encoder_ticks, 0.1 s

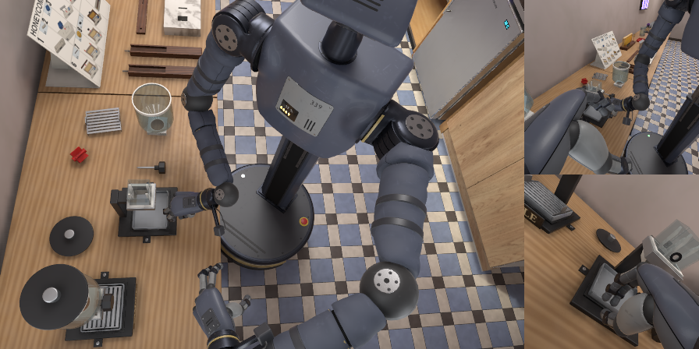R joints 8 19 -58 96 -33 -99 102, 401 -164 845, 14 -20 -97, 66 -71 24, 10, tips 15 35 124, 24 59 125, 6 60 125, -10 42 59, -21 40 54. L joints 98 22 -123 55 -13 92 116, 506 111 1182, -65 0 -76, 10 99 -8, 76, tips 15 -1 124, 23 -92 125, 7 -92 126, -10 -40 65, -21 -39 59. Torso joints 871. Base. Camera 618 126 2020, -40 -13 -91, -59 79 15
2135,2261,1385,3145,1676,918,3212,10,15,35,124,24,59,125,6,60,125,-10,42,59,-21,40,54,3169,2294,649,2678,1900,3098,3365,76,15,-1,124,23,-92,125,7,-92,126,-10,-40,65,-21,-39,59,871,0,0,2048

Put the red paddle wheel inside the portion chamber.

2147,2251,1372,3141,1679,905,3215,11,15,34,124,24,60,126,6,61,126,-10,41,63,-21,39,58,3169,2294,649,2678,1900,3098,3365,76,15,-1,124,23,-93,125,7,-93,126,-10,-40,65,-21,-39,59,871,0,0,2048
